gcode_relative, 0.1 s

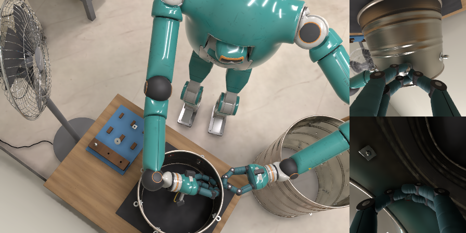R 601 100 131, -22 89 -40, -50 -46 -74, 0, tips 0 -11 131, 12 -3 127, -12 15 132. L 580 119 140, 50 -87 -1, 84 48 24, 0, tips 0 6 144, 12 -8 146, -12 4 142. Base. Camera 821 -29 1253, -35 -7 -93, -30 95 4

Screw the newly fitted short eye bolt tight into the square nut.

T1 G91 G1 X0.0 Y0.0 Z0.0 A0.0 B0.0 C0.0 S0.0
T2 G91 G1 X-0.6 Y-0.3 Z-0.4 A4.4 B-7.5 C-0.3 S0.0
